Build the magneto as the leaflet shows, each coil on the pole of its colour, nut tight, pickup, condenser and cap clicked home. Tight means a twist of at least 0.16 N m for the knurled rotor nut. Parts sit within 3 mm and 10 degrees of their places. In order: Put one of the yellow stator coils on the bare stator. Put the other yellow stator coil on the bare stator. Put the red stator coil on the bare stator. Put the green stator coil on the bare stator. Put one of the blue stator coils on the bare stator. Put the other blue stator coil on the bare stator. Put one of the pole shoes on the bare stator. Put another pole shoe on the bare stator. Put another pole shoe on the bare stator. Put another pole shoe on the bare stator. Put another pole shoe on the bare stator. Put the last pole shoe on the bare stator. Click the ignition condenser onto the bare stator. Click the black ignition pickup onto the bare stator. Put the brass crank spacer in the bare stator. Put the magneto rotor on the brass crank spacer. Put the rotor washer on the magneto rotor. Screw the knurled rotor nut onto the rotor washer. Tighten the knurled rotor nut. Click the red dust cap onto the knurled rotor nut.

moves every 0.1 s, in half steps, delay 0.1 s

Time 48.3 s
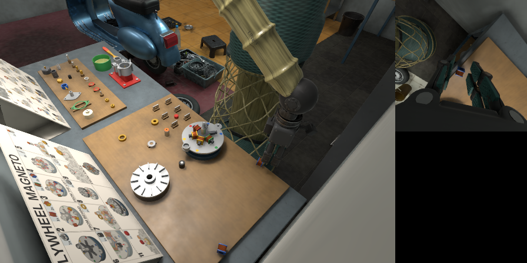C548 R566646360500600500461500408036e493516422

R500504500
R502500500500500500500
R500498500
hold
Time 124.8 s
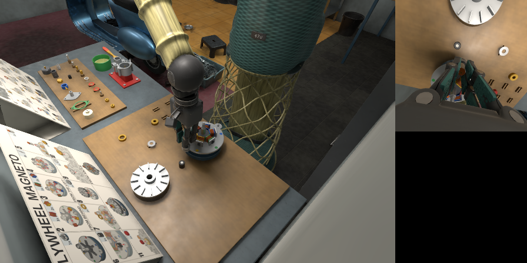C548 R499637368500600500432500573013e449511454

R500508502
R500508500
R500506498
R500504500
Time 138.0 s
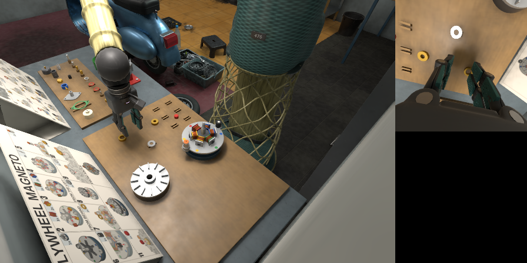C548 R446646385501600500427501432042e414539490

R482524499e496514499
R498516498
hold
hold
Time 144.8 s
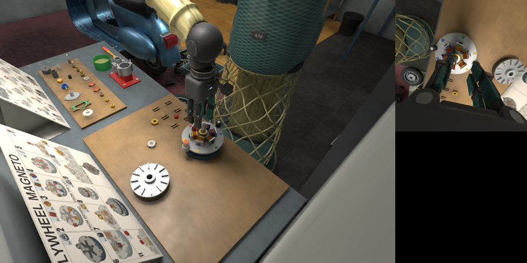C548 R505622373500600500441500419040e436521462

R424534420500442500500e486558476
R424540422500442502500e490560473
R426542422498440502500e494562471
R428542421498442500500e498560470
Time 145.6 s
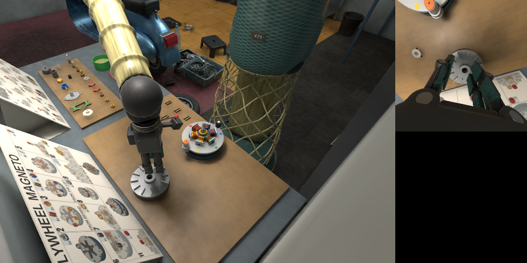C548 R475637342501600501518501402040e435545450

R490526487
R500518498498498500500
hold
hold
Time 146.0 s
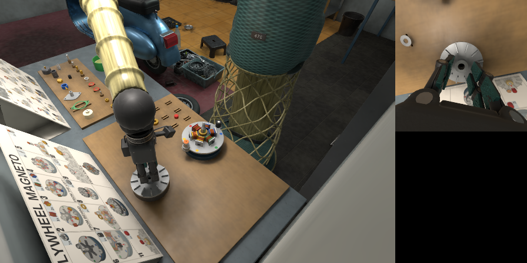C548 R473641341501600500522500402040e435548448

hold
R500510498498498502500
R497520496498496502500
R499524496
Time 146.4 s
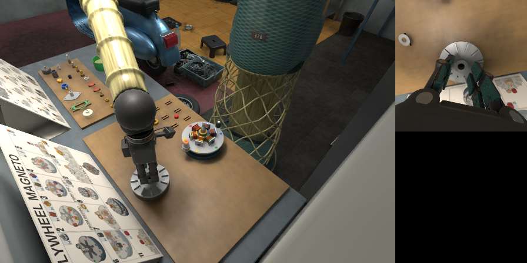C548 R473643340500600500523500403040e435548448

R500522498
hold
hold
R500500502500500500491
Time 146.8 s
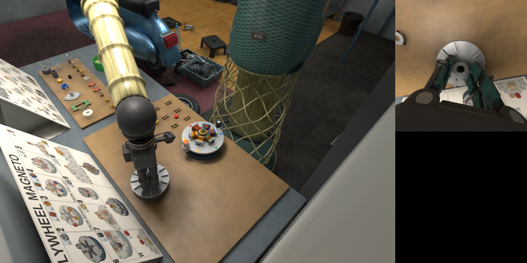C548 R473646340500600500524500403040e435549447

hold
hold
hold
hold
R500506498
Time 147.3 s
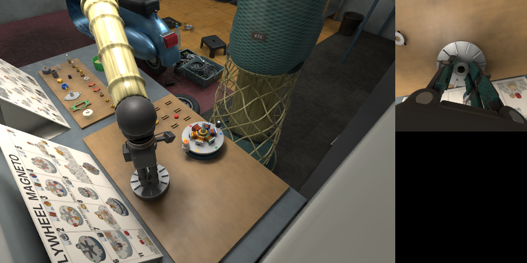C548 R473646340500600500524500403032e435549447

R500510498
R500510500
R500506500500500500469
hold
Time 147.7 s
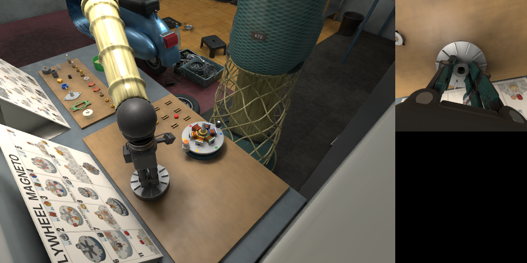C548 R473648340500600500524500403031e436550447

hold
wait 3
R502480500e497496505
R505454503e495482511
R517416518e495456521
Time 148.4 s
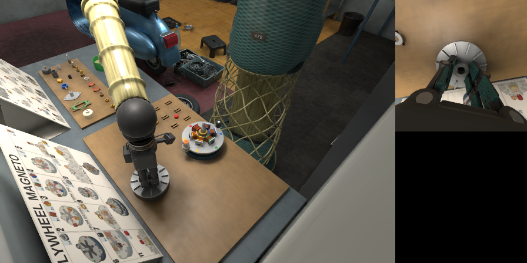C548 R473644340500600500524500403031e435549448

R535392535e492442531
R557398557
R573426574
R583444585e491450538
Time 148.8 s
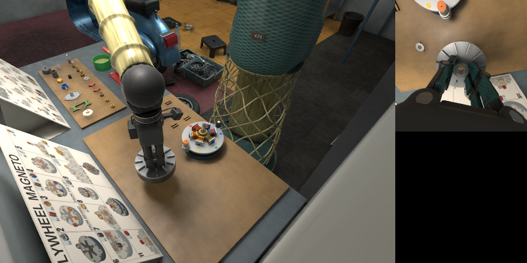C548 R482626349499600499524499403031e433535456

R583448589e493460533
R583450589
R585452587
R580462582e505464520
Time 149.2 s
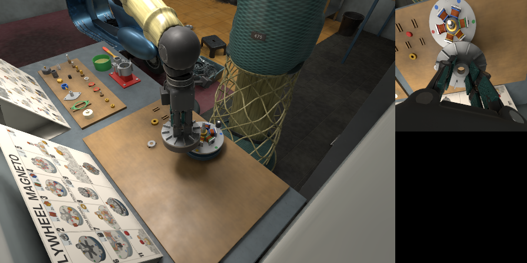C548 R502615370499600499524499403031e433525463

R569478571e502478514
R541504545
R517520518
R507520503
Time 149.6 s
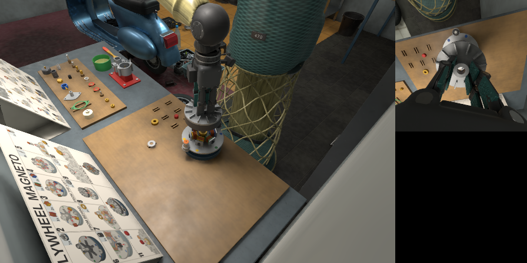C548 R512615381499600499524499403031e433523464

R502510500
hold
R500498502
hold
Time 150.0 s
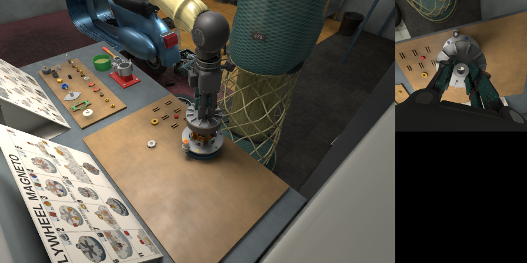C548 R512617381500600500524500403031e433524464

hold
hold
hold
R502510500
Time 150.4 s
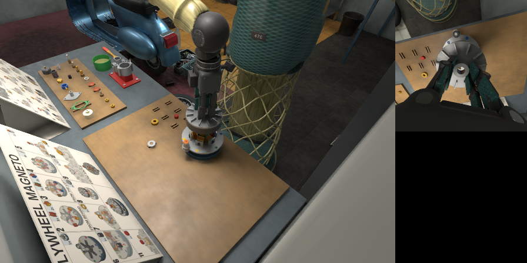C548 R512618381500600500524500403031e433524464

R502528500
R502544502e498524486
R502548502e494530487
R500542502
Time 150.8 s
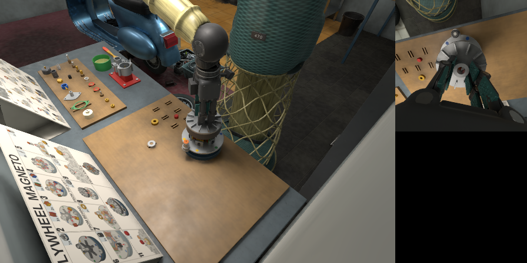C548 R512627381499600500524500403031e433528461

R500530500
R502522500
R502518500
R500518500
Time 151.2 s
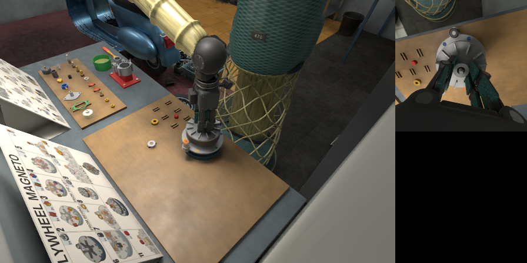C548 R512633380500600500524500403031e433531459

R500518502
R500508502
hold
hold
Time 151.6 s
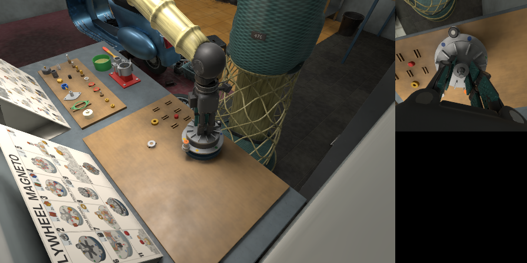C548 R512635381500600499524499403031e433532458

R500504500502500500510
R502500500500500500506
R502500500500500500500
hold
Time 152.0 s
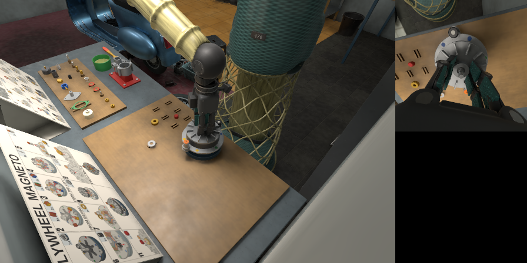C548 R512636380500600500524500403035e433532458

hold
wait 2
R502482500e497496507
R498462500e494488515
R480442499500494500500e488480530
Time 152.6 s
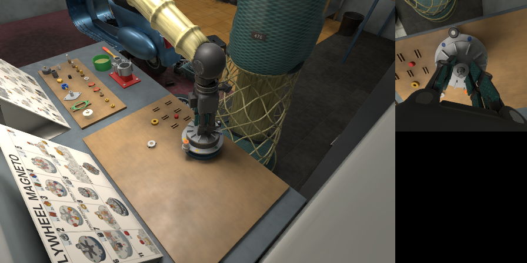C548 R512633380500600500524500403037e433531459

R458442500500486500505e478484542
R429480496500476500500e466512543
R404524493500468500500e456536545
R392546493500464500500e456544545
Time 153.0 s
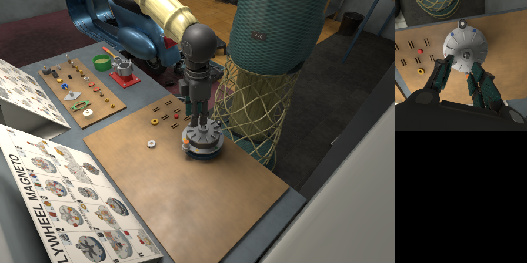C548 R498627380500600500540500408042e426532469

R390546495500464500500e460542544
R395544497500466500500e463542542
R400548496500468502500e469542535
R424560495500476502500e478540519
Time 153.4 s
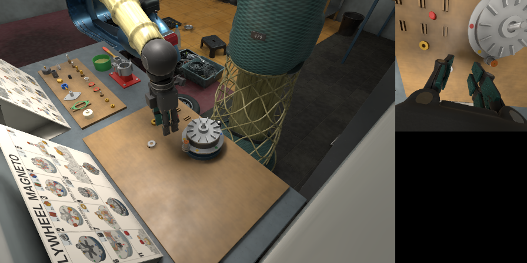C548 R474637379500600500562500422042e418542478

R453568497500484502500e488538504
R482554499
R498536500
R502516500498500500500
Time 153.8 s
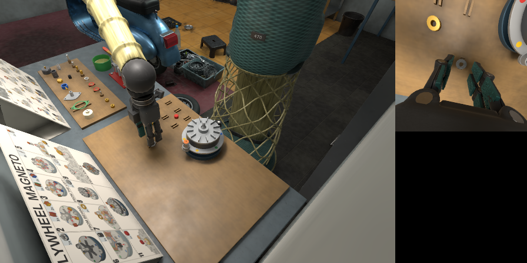C548 R468649379500600500568500426042e417548478

hold
hold
hold
hold
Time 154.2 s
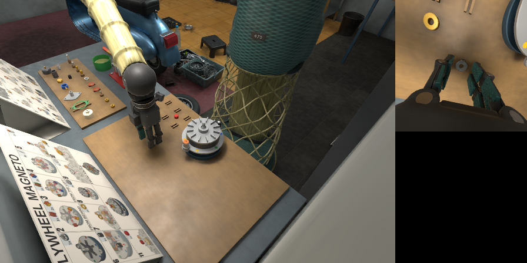C548 R468650379500600500568500427042e416548478

R502510500
R502522498
R500526498
R500520498
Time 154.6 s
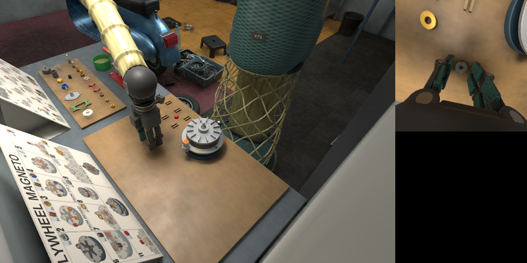C548 R468654379500600500568500426042e417550477

R502510500
hold
hold
R500500500500500500479
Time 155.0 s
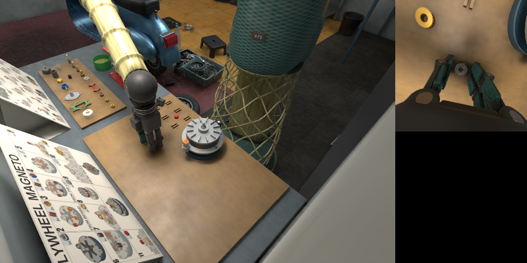C548 R468655379500600500568500427042e417550476

hold
hold
hold
hold
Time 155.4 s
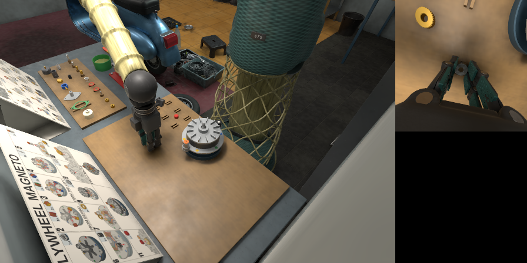C548 R468655379500600500568500426025e417550476

hold
R502476500e497492508
R504450501e499482510
R520418501e504462512
R545400502e511452505
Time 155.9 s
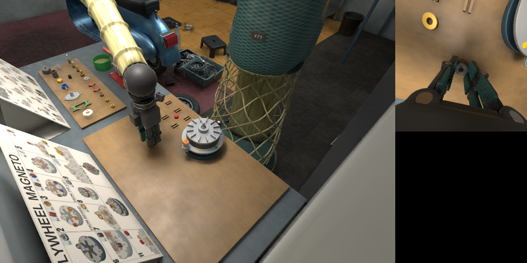C548 R470645379500600499568499426025e417546478

R575406503e520452487
R602428506e530454469
R618450505e538458454
R622460507e543464447
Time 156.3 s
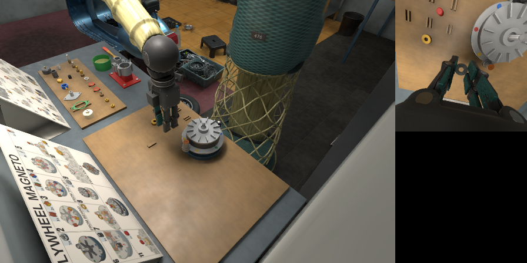C548 R490629379500600499568500427025e423536473

R618468507e543470447
R604474505e542474452
R569492502e529488464
R535512503e513504478
